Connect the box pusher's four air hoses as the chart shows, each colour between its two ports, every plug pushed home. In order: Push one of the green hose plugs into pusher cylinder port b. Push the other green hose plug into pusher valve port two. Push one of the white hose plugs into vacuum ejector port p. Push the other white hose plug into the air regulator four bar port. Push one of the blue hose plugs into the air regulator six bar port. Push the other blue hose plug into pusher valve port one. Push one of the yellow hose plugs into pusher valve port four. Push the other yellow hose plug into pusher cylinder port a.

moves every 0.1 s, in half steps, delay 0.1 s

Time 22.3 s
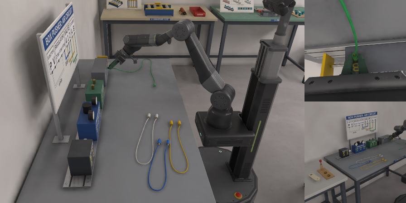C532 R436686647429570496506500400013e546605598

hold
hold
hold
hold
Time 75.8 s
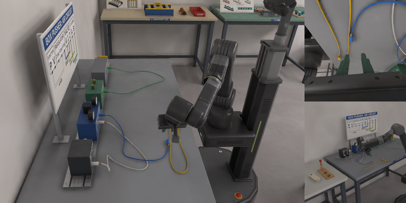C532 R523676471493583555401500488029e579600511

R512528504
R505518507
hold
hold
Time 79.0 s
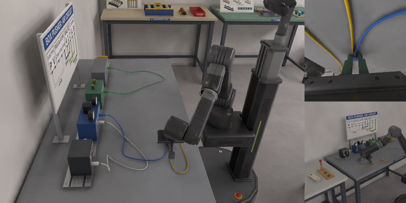C532 R524696475497581559400500496013e576605505

hold
hold
hold
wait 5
R502496502
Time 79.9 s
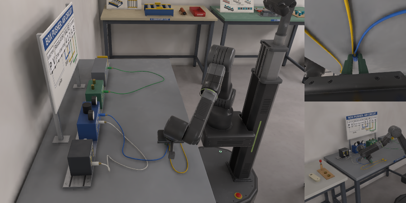C532 R524696476497581559400500496013e576605505

R501484504
R501468506500498500500
R498448512498496500500
R497432522496490499500
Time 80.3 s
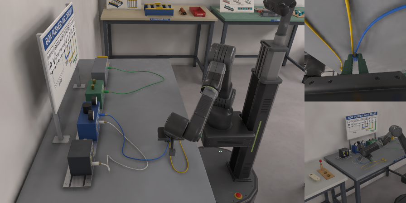C532 R524692476497581558400500495013e576604507

R491426539496482499500
R485428555494474499500
R480440564494468499500
R477454568496466499500
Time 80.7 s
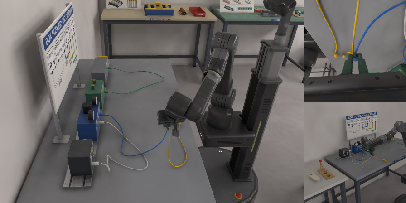C532 R521676485489584553402500479013e581595519

R473468567496464499500
R469474567496464499500
R467480568498464500500
R465486566498464500500
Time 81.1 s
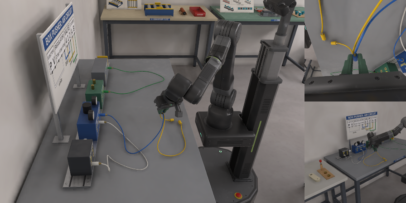C532 R515670500476585546411500453013e587587534

R463490566498464498500
R461494566500464500500
R459498565500464500500
R460500563500464500500
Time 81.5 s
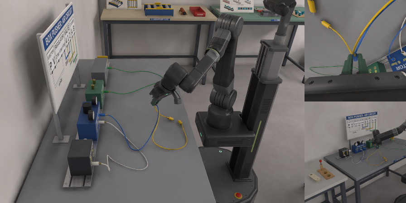C532 R507668515465586537428500431013e591583547

R456502563500464502500
R454506563500464502500
R451508564502464502500
R450510562502464502500
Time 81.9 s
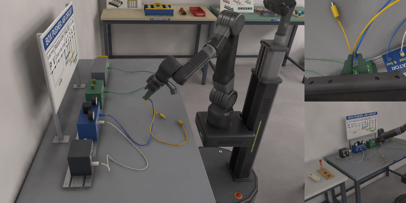C532 R497669528456586526449500414013e594582555

R446514562501466504500
R442518561501466504500
R436522558501466504500
R432526558501466504500
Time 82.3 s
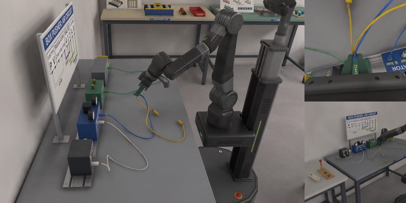C532 R483674543448585512478500403013e591582559

R426530555501468506500
R423532551499472508500
R420534542499476506500
R421532534501482506500
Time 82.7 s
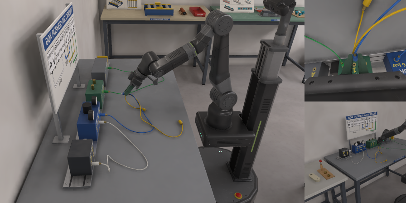C532 R468680553443582501498500400013e582584559

R428526523501488504500
R442520511500492502500
R459514505
R474508501
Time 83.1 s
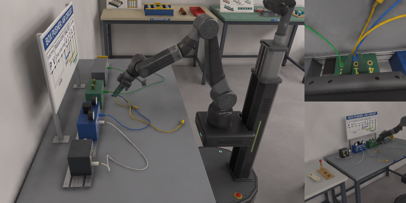C532 R454685558442581496507500400013e567588559

R488502500500500502500
hold
hold
hold
